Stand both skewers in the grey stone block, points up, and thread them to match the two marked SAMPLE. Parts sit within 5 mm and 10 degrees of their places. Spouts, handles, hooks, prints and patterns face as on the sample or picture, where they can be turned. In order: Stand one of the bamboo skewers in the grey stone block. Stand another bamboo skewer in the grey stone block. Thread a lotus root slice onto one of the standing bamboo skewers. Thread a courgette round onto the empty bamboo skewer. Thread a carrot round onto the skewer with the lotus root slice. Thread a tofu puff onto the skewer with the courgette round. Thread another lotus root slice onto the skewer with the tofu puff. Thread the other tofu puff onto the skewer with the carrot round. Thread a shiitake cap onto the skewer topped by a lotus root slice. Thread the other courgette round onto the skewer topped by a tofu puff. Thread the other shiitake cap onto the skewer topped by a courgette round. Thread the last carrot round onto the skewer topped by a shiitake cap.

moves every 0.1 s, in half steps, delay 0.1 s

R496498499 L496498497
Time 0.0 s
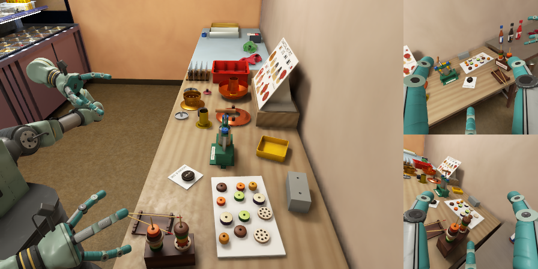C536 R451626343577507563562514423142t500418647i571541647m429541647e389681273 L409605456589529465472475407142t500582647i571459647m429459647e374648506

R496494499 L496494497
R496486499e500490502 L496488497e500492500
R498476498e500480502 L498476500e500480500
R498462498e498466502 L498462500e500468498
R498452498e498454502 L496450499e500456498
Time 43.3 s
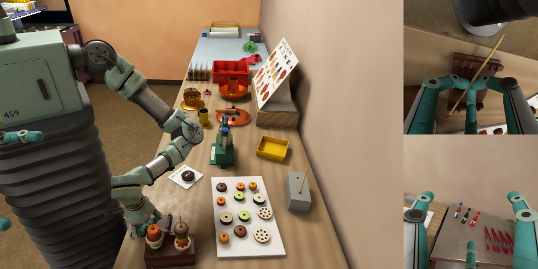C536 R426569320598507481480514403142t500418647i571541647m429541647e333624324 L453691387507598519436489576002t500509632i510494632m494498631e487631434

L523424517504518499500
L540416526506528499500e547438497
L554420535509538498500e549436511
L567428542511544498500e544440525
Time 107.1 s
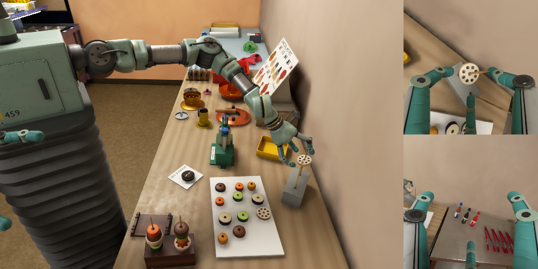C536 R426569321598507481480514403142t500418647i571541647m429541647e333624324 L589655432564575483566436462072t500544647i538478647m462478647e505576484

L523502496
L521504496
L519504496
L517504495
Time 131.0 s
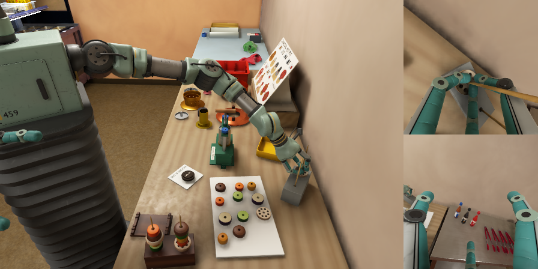C536 R426569320598507481480514403142t500418647i571541647m429541647e333624324 L595674434562577485568438461010t500516647i512499644m490500643e506593473

L496532501i503487505m492487507
L496530501i503485505m490484508
Li504484505m489482508
Li504482506m488480509
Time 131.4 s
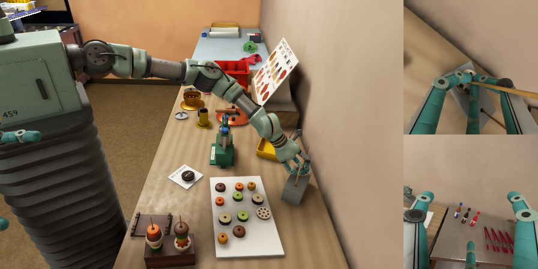C536 R425569320598507481480514403142t500418647i571541647m429541647e333624324 L595675434562577484568437461009t500516647i512501643m491503642e506594472

Li505481506m487478509
Li505480506m485476509
Li507481507m485474509
Li508480507m484473509
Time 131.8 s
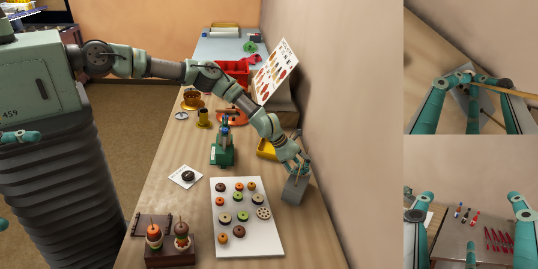C536 R425569320598507481480514403142t500418647i571541647m429541647e333624324 L596675434562577484567437461009t500516647i512499644m490502643e506594472

L492534500i508479507m483472509
L492538500i508478506m482470509
L492542500i508477506m482469509
L491546502i508476505m481468508
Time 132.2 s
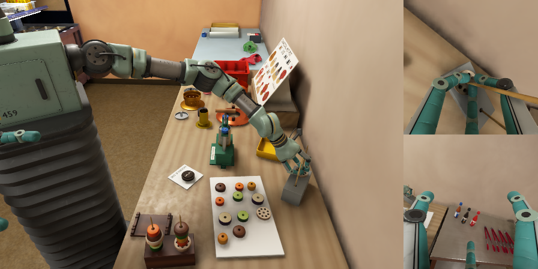C536 R425569320598507481480514403142t500418647i571541647m429541647e333624324 L596674434562576484567437461010t500516647i513497646m490499644e506594472

L491548502i508476505m480467508
L491552502i508475505m479465508
L491554502i508474506m478464508
Li508473506m477463508
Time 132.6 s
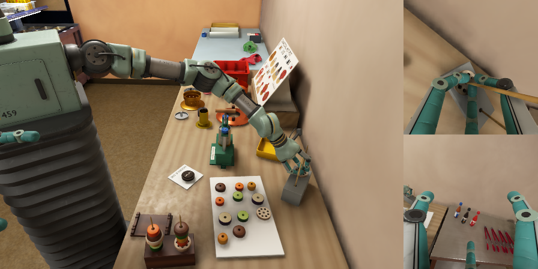C536 R425569320598507481480514403142t500418647i571541647m429541647e333624324 L596674434563576484567436462010t500516647i513496646m490498644e506595472

L491556502i508472505m477461507
Lm476460507
Li509471505m475459507
Li509470505m474458507
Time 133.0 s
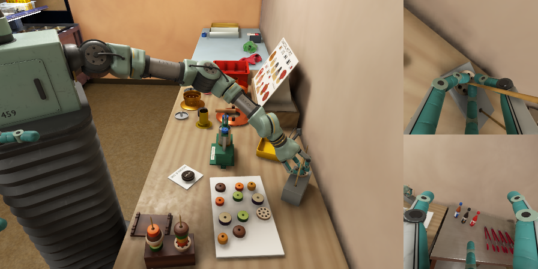C536 R425569320598507481480514403142t500418647i571541647m429541647e333624324 L596674434563576484567436462010t500516647i512496646m490498644e506595471

Li509469505m474457507
Li510469505m474456507
L489554502i510468505m474455506
L489546502i510468505m473455506
L489536502i510468505m473455506
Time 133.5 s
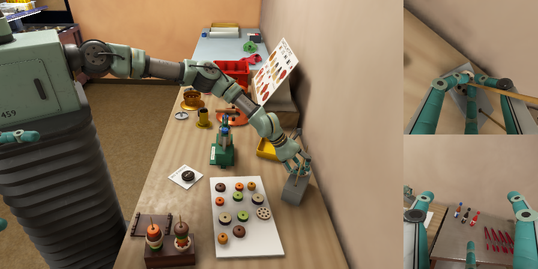C536 R425569320598507481480514403142t500418647i571541647m429541647e333624324 L596674434563576484567436462011t500516647i512494646m490496644e506595471

L489528502i511469505m473456505
L490524500i511471504m472457504
L492522500i511473504m472461504
L492520500i512478504m474462503
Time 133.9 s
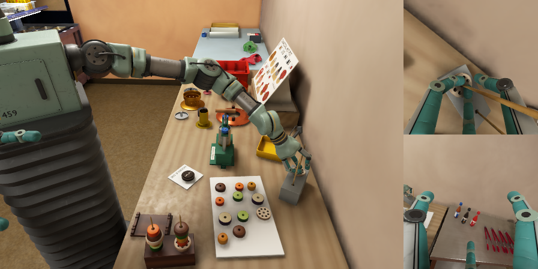C536 R425569320598507481480514403142t500418647i571541647m429541647e333624324 L596672434562577484568437462021t500516647i511483647m489485646e506593473

L492518500i513482504m473469504
L492516500i513486504m473473504
L494516501i513490503m473476504
L494516501t500503499i515491502m470477503
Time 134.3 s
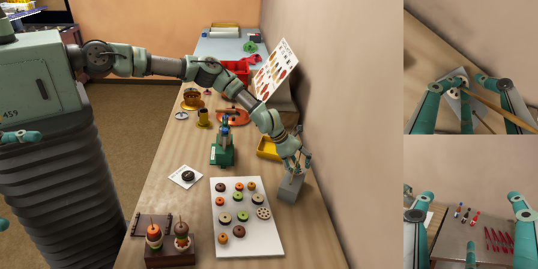C536 R426569320598507481480514403142t500418647i571541647m429541647e333624324 L595670434562577485568438461029t500516647i513476648m488478647e506591474

L494516499i514494502m470480503
L493512497t500503500i510497501m471482503
L493494497i501503499m474484503
L494466497t500506500i497511497m472482501
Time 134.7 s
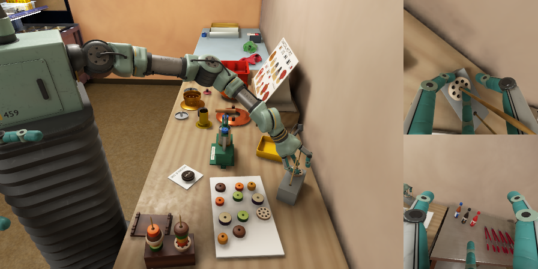C536 R426569321598507481480514403142t500418647i571541647m429541647e333624324 L595670434561578485568439460042t500519646i526472650m481479648e506590475

L496428497t500516500i503509497m465479498
L496396499t500510500i498511498m477486499
L496366501t500512500i506503499m488498497
L487354502500498500500t500505500i505500499m512516499
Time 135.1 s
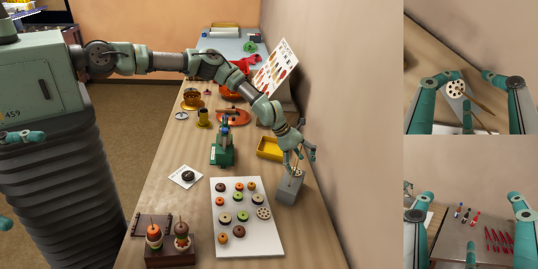C536 R427569320598507481480514403142t500418647i571541647m429541647e333624324 L595660434561578485569439460066t500531647i525483647m452461648e507584478

L465378501502486502500m517519499
L441418501503472505500m516516499
L423466497505460507500t500499500
L416498494507452505500m504504499
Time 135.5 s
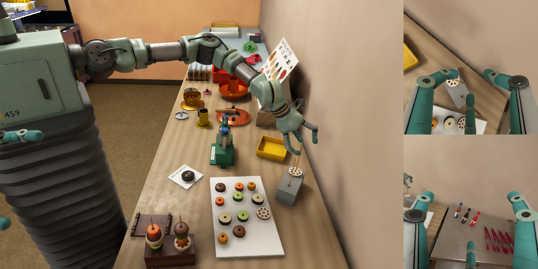C536 R426569321598507481480514403142t500418647i571541647m429541647e332624324 L590642434561579491573441465057t500536647i530482647m467480647e505573484

L417520488507450505500
L420530480506448503500m501501500
L428534474506448501500
L435536467504448499500
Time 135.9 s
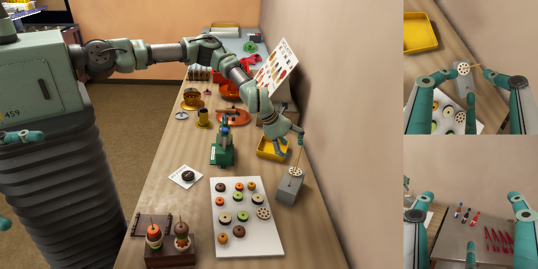C536 R426569320598507481480514403142t500418647i571541647m429541647e333624324 L577645432558581510581444484055t500535647i531482647m469482647e506574483

L442536460505448497500e517570424
L448538453503446494500
L449538447503448493500
L448538443502448490500
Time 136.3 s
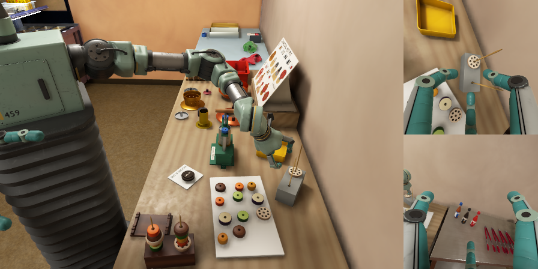C536 R426569321598507481480514403142t500418647i571541647m429541647e333624324 L568652427554580527582443507054t500535647i531482647m469483647e508584474

L440540443500448490500
L433540446498450487500
L420544450496450487500
L409548456497452485500
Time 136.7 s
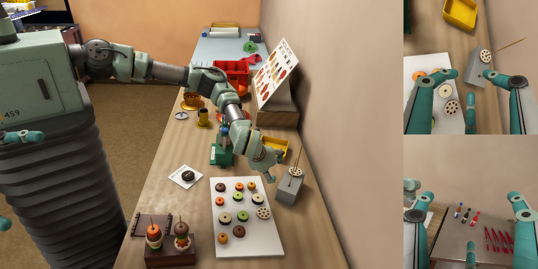C536 R426569320598507481480514403142t500418647i571541647m429541647e333624324 L559659418548577542573439529054t500535647i531482647m469483647e509594460

L397552464497452483500
L392556471497454483500
L395562484497458483500
L407566496497464485500
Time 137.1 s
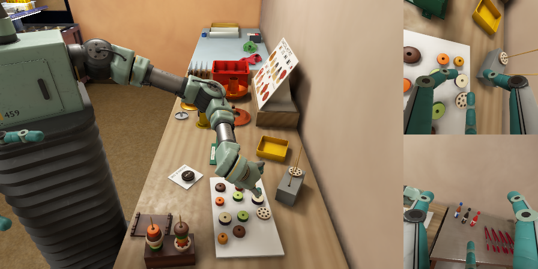C536 R426569320598507481480514403142t500418647i571541647m429541647e333624324 L543667412543574552558433547054t500535647i531482647m469483647e507602449

L433566509496472487500
L460560519498482491500
L482542519
hold
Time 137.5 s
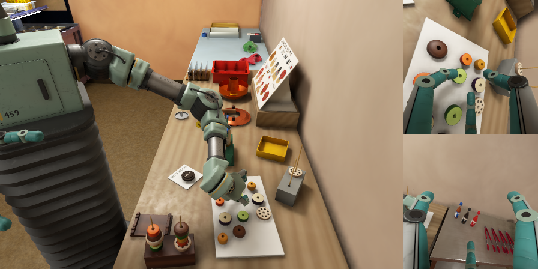C536 R426569320598507481480514403142t500418647i571541647m429541647e333624324 L533678413539572557546431555054t500535647i531482647m469483647e504608445

hold
hold
hold
L506506511500498500500
L512518523
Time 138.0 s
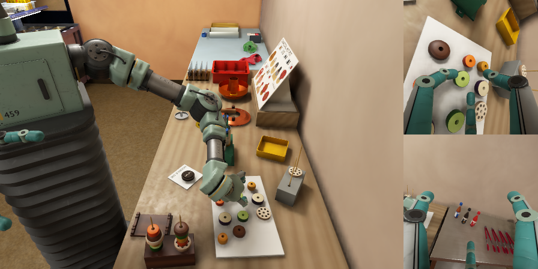C536 R426569320598507481480514403142t500418647i571541647m429541647e333624324 L533680414539572557546431556054t500535647i531482647m469483647e503610445

L513528525
L509532518
L502524509
hold
